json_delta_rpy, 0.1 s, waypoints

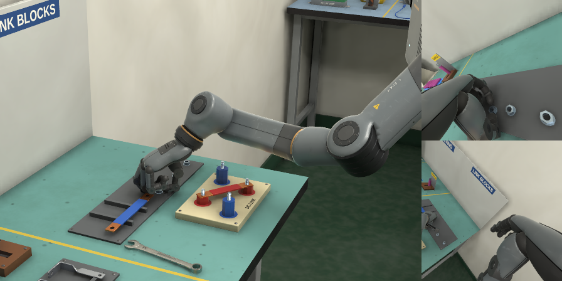R 494 -156 453, 0 0 -100, 100 0 0, 96, tips 17 -13 122, 29 106 124, 6 107 125, -18 107 121. L 671 132 4, 2 0 -100, -93 -37 -2, 8, tips 17 -29 108, 25 -64 109, 6 -44 75, -13 -40 67. Camera 445 1500 719, 8 -92 -39, -100 -9 2

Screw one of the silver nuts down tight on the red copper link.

{"right": {"position": {"x": 0.6, "y": 0.4, "z": 0.4}}, "left": {"position": {"x": 0.1, "y": 0.1, "z": -0.1}, "rotation": {"roll": 0.1, "pitch": 0.3, "yaw": -0.2}, "grip": 0.02, "thumb": {"thumb_x": -0.4, "thumb_y": -3.9, "thumb_z": 0.0}, "index": {"index_x": -0.9, "index_y": 5.0, "index_z": 0.0}, "middle": {"middle_x": 0.0, "middle_y": 0.0, "middle_z": 0.1}, "ring": {"ring_x": -0.2, "ring_y": -0.6, "ring_z": -0.3}}}
